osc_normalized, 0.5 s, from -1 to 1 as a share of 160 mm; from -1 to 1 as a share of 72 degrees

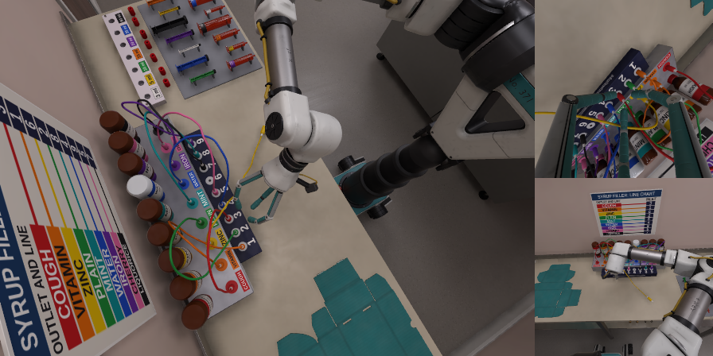R 586 -99 121, 57 14 -81, 79 19 59, 34, tips 0 -22 199, 20 11 200, -21 12 200. Base. Camera 624 -16 784, -18 -20 -96, -88 48 7

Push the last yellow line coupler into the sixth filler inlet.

[-0.323, -0.150, -0.019, 0.087, 0.114, -0.266, 0.63, 0.000, 0.000, 0.000, 0.000, 0.000, 0.000, 0.005, -0.007, 0.000, 0.000, 0.000, 0.000]
